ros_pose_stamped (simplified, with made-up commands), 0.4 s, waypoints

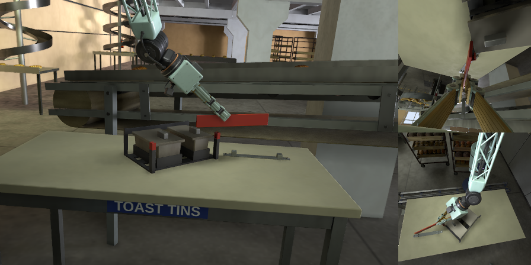R 831 -553 177, 23 -72 -65, 95 30 1, 4. Base. Camera -323 -491 423, 96 1 -27, 3 -100 6
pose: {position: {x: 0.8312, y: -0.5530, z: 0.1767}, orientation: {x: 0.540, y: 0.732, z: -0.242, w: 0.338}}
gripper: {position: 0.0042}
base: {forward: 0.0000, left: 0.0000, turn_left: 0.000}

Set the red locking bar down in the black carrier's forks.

pose: {position: {x: 0.7534, y: -0.4353, z: 0.1717}, orientation: {x: 0.421, y: 0.810, z: -0.188, w: 0.362}}
gripper: {position: 0.0000}
